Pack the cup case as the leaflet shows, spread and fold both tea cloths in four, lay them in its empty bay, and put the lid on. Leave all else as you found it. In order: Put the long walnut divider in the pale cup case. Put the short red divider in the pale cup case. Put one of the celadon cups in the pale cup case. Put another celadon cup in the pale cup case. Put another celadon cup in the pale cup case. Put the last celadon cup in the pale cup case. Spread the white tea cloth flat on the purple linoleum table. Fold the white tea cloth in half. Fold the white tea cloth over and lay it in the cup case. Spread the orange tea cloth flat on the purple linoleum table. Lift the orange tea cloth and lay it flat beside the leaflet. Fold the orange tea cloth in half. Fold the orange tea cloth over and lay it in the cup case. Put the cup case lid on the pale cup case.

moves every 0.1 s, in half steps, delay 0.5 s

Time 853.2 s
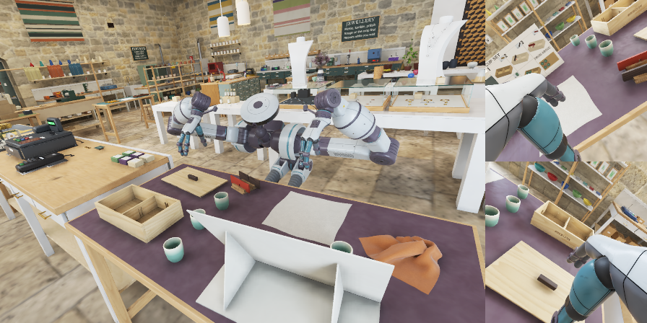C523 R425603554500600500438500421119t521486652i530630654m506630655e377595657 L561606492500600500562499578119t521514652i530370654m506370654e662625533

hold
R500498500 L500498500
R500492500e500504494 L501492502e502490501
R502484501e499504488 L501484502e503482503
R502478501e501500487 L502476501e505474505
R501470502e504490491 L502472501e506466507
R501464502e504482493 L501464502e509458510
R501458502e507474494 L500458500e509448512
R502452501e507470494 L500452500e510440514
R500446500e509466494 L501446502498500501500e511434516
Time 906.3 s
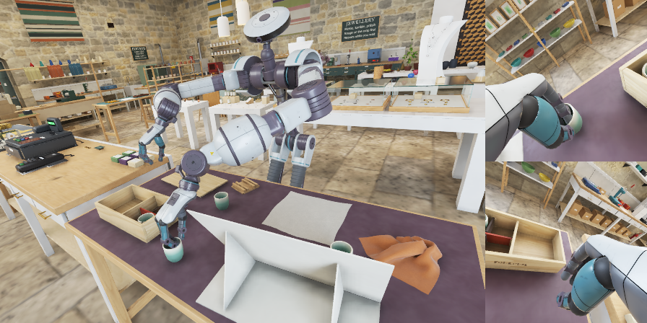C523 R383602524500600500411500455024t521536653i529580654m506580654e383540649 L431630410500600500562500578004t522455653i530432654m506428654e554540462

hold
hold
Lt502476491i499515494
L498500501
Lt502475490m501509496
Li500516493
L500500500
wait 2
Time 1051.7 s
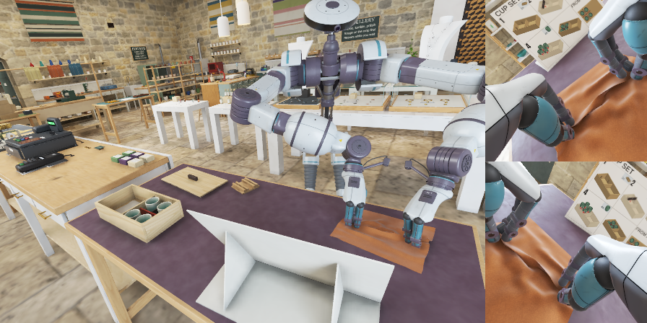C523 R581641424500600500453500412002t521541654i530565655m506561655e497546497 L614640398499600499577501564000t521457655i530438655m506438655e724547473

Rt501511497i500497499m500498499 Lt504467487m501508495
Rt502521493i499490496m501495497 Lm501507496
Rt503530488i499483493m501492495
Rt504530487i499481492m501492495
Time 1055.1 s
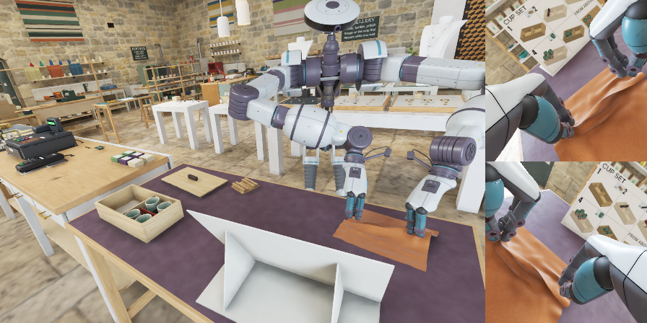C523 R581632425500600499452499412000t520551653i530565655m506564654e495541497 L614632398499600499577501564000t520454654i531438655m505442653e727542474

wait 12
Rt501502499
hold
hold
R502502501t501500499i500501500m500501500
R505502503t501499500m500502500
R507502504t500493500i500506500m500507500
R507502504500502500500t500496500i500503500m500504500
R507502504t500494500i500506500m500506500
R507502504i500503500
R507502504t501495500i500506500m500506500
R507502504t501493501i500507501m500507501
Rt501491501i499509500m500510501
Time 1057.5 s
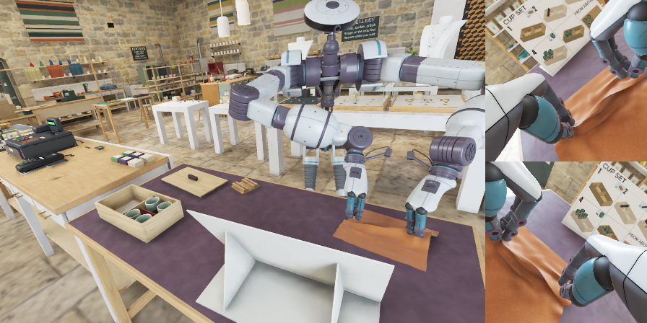C523 R582632425500600499452499412000t521549653i530567654m506566654e496541497 L614632398499600499577501564000t520454654i531438655m505442653e727542474

Rt500489501i499510500m500511501
Rt500491500i500509500m500509500
hold
hold
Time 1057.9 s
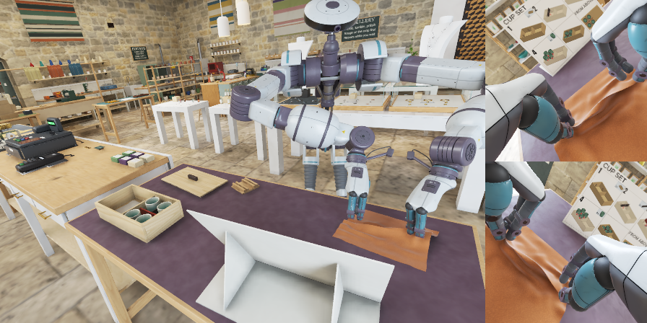C523 R584633426500600499452499412009t521543653i530573654m506572654e497542496 L614632398499600499577501564000t520454654i531438655m505442653e727542474

hold
hold
R500524500e506508498
R500544500e510520497
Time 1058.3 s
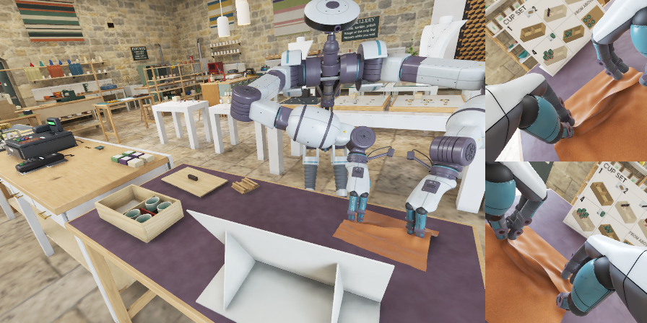C523 R584633426500600499452499412032t521532653i530584655m506585655e497542496 L614632398499600499577501564000t520454654i531438655m505442653e727542474

R501548502e508524500 L500500500
R500532500
R500514500
hold
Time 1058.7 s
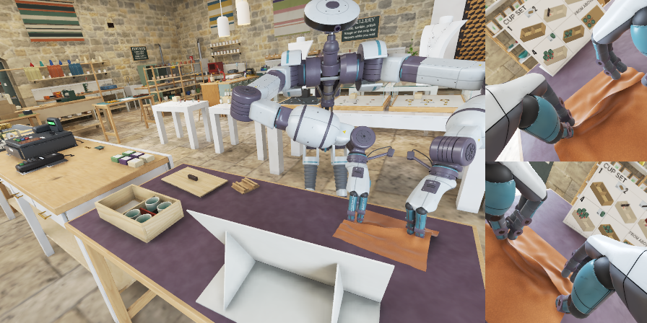C523 R584633426500600499452499412037t521530653i530587655m506587655e497542496 L614632398499600499577501564000t520454654i531438655m505442653e727542474

hold
R500506500
hold
hold
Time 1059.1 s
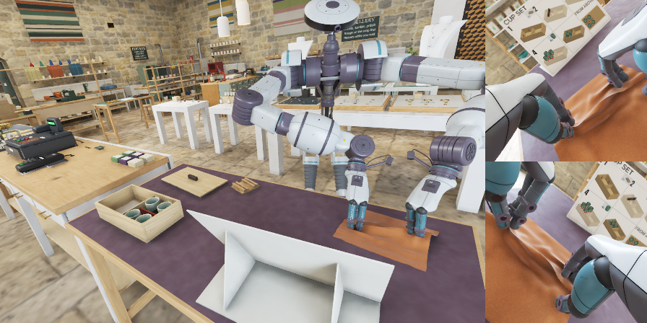C523 R584641426500600499452499412037t521529653i530587655m506587655e499546496 L614632398499600499577501564000t520454654i531438655m505442653e727542474

Rt501498501
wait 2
R500506500
R500504500t501499500i500498500m500499500
Rt500504500i500495500m500496500
Rt500505500i500494500m500495500
Ri500494500m500495500
Rt500506500i500494500m500495500
Ri500494500m500495500
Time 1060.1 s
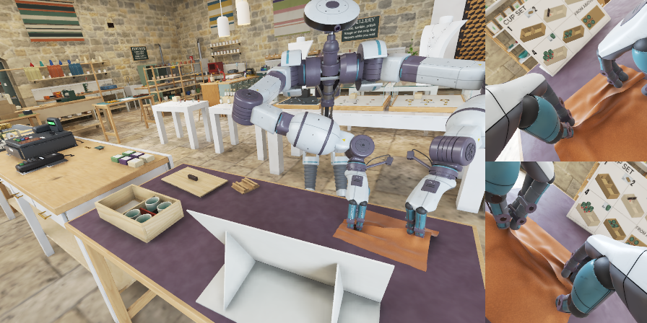C523 R584641426500600500452500412037t521530653i530587655m506587655e499546496 L614632398499600499577501564000t520454654i531438655m505442653e726542474

Rt501506500i500493500m500495500
Rt501506500i500493500m500494500
Rt501507500i500493500m500494500
Rt500507499i500493499m500494499
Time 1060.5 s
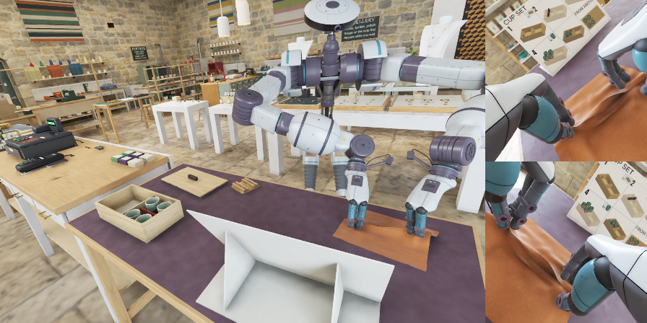C523 R584641426500600500452500412028t521533654i530580655m506581655e499546496 L614632398499600499577501564000t520454654i531438655m505442653e727542474

Rt500507499i500493499m500494499
Rt500507500i500493500m500495500
Rt500506500m500496500
Rt500507499i500495499m500495500
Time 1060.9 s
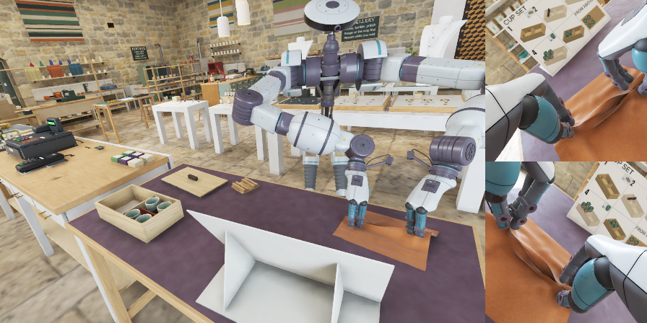C523 R584641426500600500452500412016t521538654i530572655m506575655e499546496 L614632398499600499577501564000t520454654i531438655m505442653e727542474

Rt500509499m500495500
Rt500504499m500495500
Rt500505498i499497499m500499499
Rt501516495i499489496m500495497
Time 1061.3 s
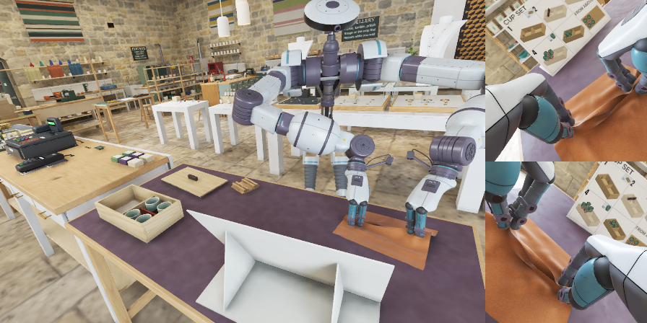C523 R584641426500600500452500412004t521543654i530565655m506568655e499546496 L614632398499600499577501564000t520454654i531438655m505442653e727542474

Rt503527491i498483494m501492496
Rt504533488i498479491m501490495
Rm501490495
hold
hold
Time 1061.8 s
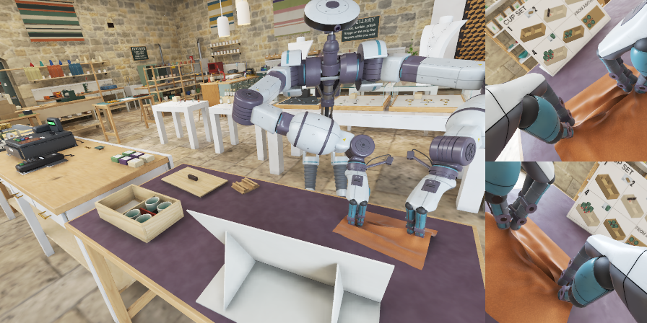C523 R584641426500600500452500412000t521544654i530564655m506565655e499546496 L614632398499600499577501564000t520454654i531438655m505442653e726542474

R498496501
R498484501
R500466500
R500450500m501490495e495468497
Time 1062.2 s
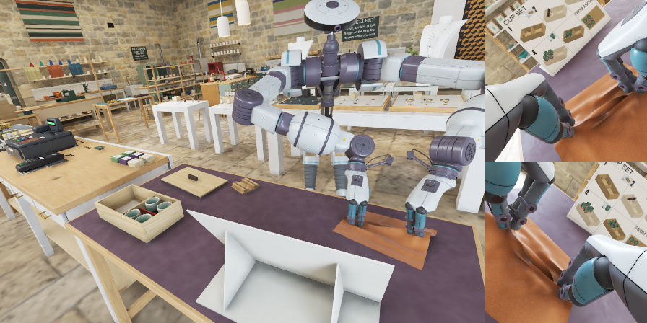C523 R584641426500600499452500412000t521545654i532562655m506565655e499546496 L614632398499600499577501564000t520454654i531438655m505442653e726542474

R500458500
R501478502
hold
hold
hold
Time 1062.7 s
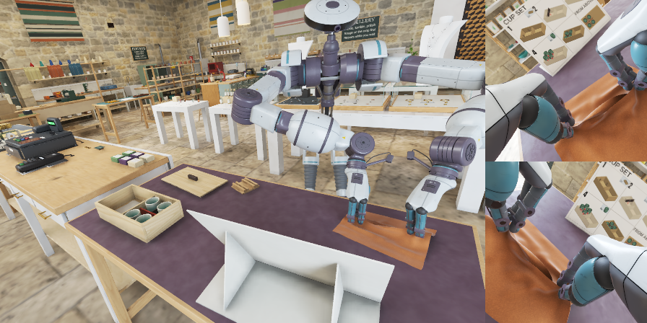C523 R584637426500600499452499412000t521546654i532562655m506564655e498545496 L614632398499600499577501564000t520454654i531438655m505442653e727542474

hold
R500500500
hold
hold
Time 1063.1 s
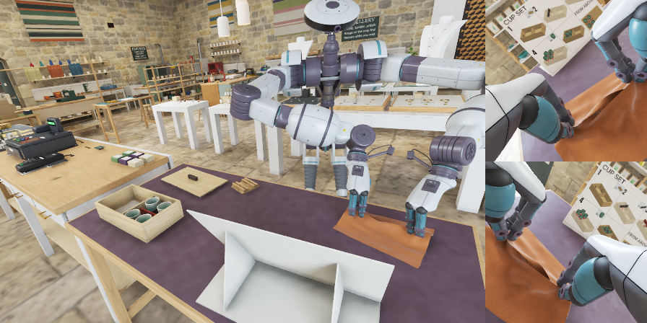C523 R584632426500600499452499412000t521546654i532562655m506564655e497541496 L614632398499600499577501564000t520454654i531438655m505442653e727542474

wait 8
R504466505 L504464507500506500500
R508430512500498500500e492460500 L506428513500512500500
R512406520e490444503 L509404518500514500500
R514412527502496499500e494450502 L512412530501514498500
R521426538502496499500e496460501 L522424542
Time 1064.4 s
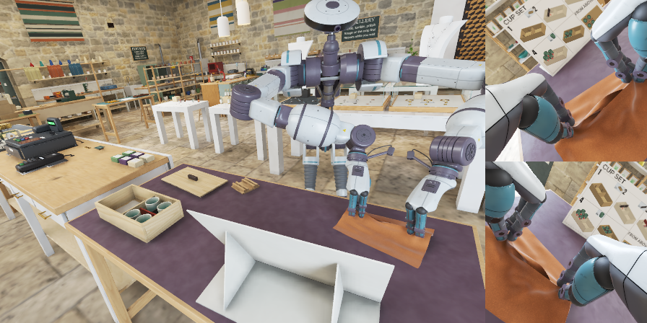C523 R584632426500600499452499412000t521546654i532562655m506564655e497541496 L614632398499600499577501564000t520454654i531438655m505442653e727542474

R529442552502494501500e499468498 L530440556
R536458563e507478496 L540456570
R539470568502494499500e509486495 L542468578502496499500
R531490560504494499500e507496496 L535490567503494497500
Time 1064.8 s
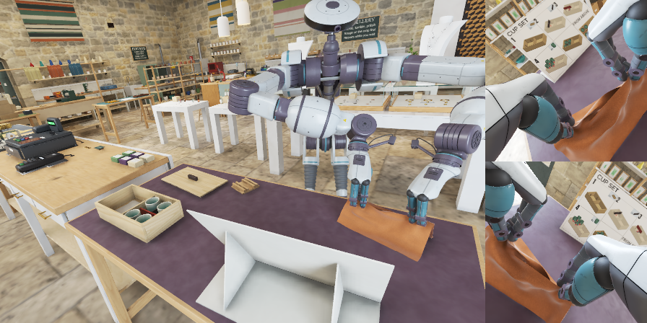C523 R585620428500600499452499412000t521546654i532562655m506564655e496535496 L615621400499600499581501559000t520454654i531438655m505442653e730538476

R517514541508494498500 L519514547507496496500
R492540502512498497500 L493540506508498492500
R470560467513500494500 L471560469509500489500
R456566444513500494500e477530515 L454564446509500489500e428514433
